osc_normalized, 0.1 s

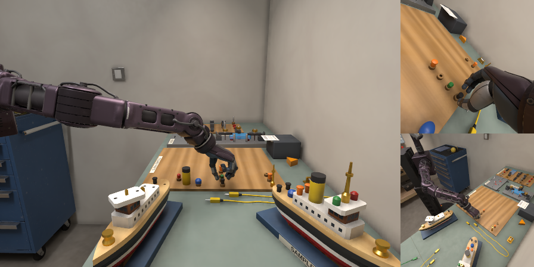R 448 -648 46, 6 -1 -100, 76 -65 5, 20, tips 13 23 105, 20 55 105, 5 55 105, -8 34 55, -18 33 50. Base. Camera -120 -993 357, 77 58 -26, 60 -80 -1

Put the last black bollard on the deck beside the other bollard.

[0.000, 0.005, -0.025, 0.000, 0.000, 0.000, 0.49, 0.000, 0.000, 0.000, 0.000, 0.000, 0.000, 0.000, 0.000, 0.000, 0.000, 0.000, 0.000, 0.000, 0.000, 0.000, 0.000, 0.000, 0.000]
